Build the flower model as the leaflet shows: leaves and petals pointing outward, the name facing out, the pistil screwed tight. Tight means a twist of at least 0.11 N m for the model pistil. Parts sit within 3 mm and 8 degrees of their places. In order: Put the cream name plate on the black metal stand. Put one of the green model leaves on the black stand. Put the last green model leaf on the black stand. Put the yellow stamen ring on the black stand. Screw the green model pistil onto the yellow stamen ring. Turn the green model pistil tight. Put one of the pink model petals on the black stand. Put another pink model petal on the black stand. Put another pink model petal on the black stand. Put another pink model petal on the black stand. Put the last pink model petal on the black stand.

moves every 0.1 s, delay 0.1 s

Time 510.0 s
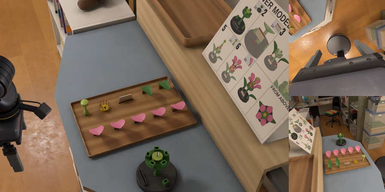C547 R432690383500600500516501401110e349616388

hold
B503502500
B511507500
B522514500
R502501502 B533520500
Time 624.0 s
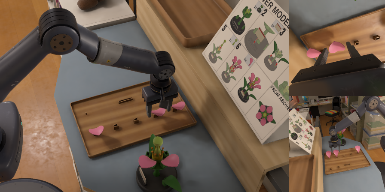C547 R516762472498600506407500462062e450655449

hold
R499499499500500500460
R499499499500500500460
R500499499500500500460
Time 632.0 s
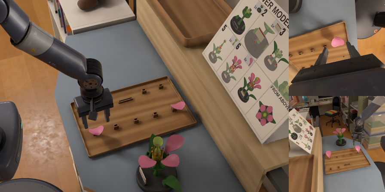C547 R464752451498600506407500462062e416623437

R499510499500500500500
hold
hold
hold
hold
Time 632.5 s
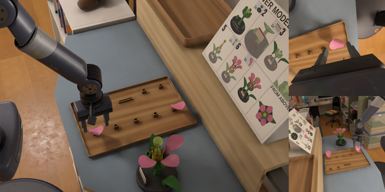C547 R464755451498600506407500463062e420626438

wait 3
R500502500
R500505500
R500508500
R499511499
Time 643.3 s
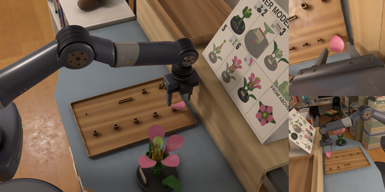C547 R533755479497600506593500537062e457671452

R500509499
R499511500
R499511499
R499509499
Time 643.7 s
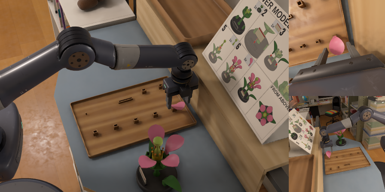C547 R533760479498600506593500537062e458673453

R499506499
R499503500
hold
hold
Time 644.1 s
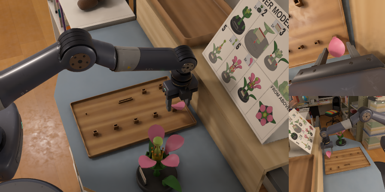C547 R533762479498600506593500537062e458674453

R499499499500500500460
R499499499500500500460
R499499499500500500460
R500499499500500500460
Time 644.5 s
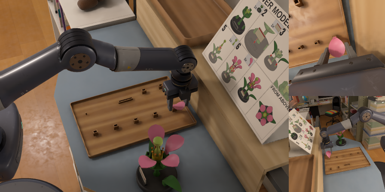C547 R533762479498600506593500537050e458674453

R500499499500500500490
R499499499500500500490
R499499499500500500490
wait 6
R499499498
hold
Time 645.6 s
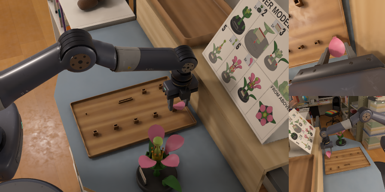C547 R533762479498600506593500537049e458674453

hold
hold
R500492499
R499484498
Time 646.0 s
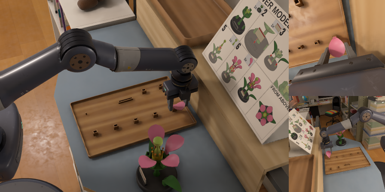C547 R533762479498600506593500537049e458674453

R497475494500501499500
R493472488500504500500
R486465478500514501500
R480463468500525502500
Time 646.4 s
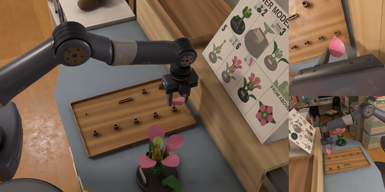C547 R532751475498600505595500532049e456667451

R477462461499535502500
R475464459498542502500
R474465458498545502500
R473465457498547502500
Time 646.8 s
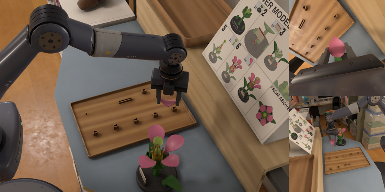C547 R522735459499600505597502477049e446648442

R473466457498547502500
R474466458498547502500
R474466457498547502500
R474468457499546501500
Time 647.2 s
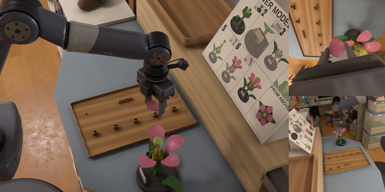C547 R511720440499600503558503419049e433634434

R475476459499542501500
R477487461498538501500
R485507468498532501500
R493524478499526500500
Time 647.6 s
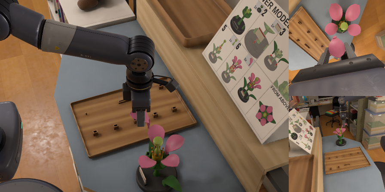C547 R501712423499600501502501400049e422626427

R499536488499520500500
R502539495500513500500
R503532498500506500500
R502520499
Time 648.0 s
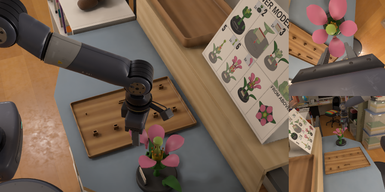C547 R500728419498600501475501403049e426629424

R500510500
hold
hold
hold
R499499500500501500500
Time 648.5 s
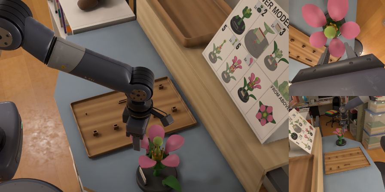C547 R501732419499600501475500403049e428630424

hold
hold
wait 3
R500501499
R501502499
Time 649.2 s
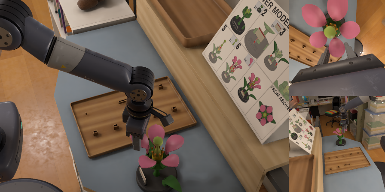C547 R501732419499600501474500403049e428630424

R500503500
R499504500
R499504500
R499505500
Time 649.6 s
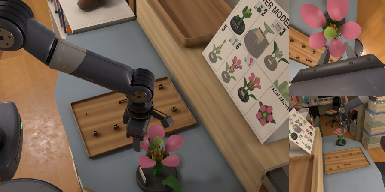C547 R501733419499600501474500403049e429631424

R499506500
R499507500
R500506499
R500505499
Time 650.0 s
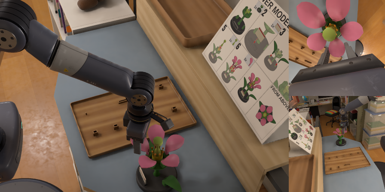C547 R501736419499600501474500403049e430632424

hold
R499500500
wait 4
R499500501
hold
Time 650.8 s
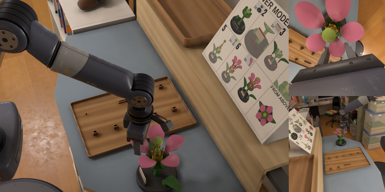C547 R501737419499600501474500403049e431632424

hold
R499500500500500500510
R499500500500500500507
hold
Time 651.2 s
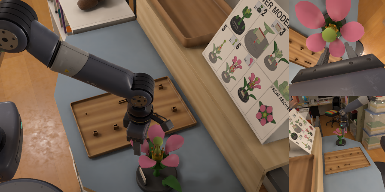C547 R501737419499600500474500403056e431632424

hold
hold
hold
R499493500
R499485500
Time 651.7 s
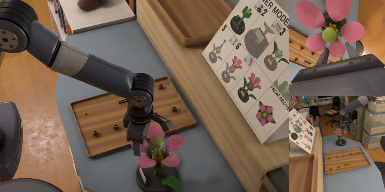C547 R501737419499600500474500403056e431632424

R494477500
R487472500
R476466501
R467463502
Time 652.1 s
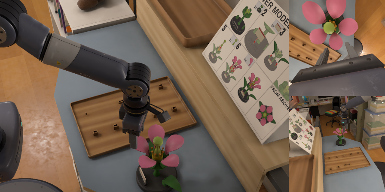C547 R498727419499600500474500403056e425628425

R465464502
R469470502
R477478501
R485485501
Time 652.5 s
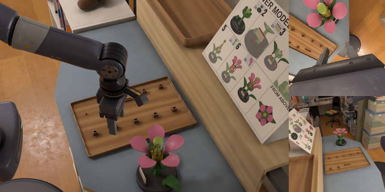C547 R484713420500600500474500403056e409620426

R492492500
hold
hold
hold
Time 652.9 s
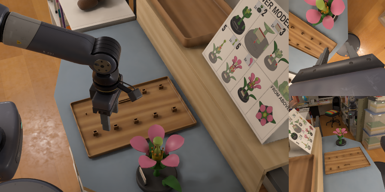C547 R481710420499600500474500403056e404618426

hold
hold
hold
hold
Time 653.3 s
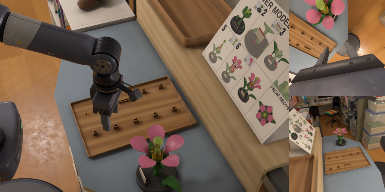C547 R481710420499600500474500403056e404618426

hold
hold
hold
hold
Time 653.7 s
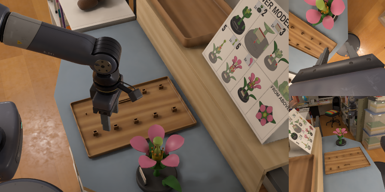C547 R481710420499600500474500403056e404618426

done
